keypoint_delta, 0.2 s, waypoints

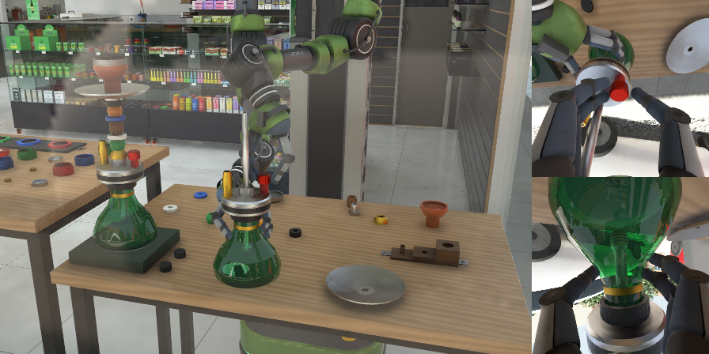R -46 475 1081, 21 46 -86, 97 -1 23, 61, tips 0 -37 145, 12 46 147, -12 36 146. L -3 349 1087, -9 98 -17, 88 0 -48, 30, tips 0 24 145, 12 -23 147, -12 -23 147. Base. Camera 1277, 0 31 95, 100 0 0

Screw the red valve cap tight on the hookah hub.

R501501501512499503485500496t500533489i500474497m500473493 L499500500492500504508500497t500496500i500505500m500506499 B500500500
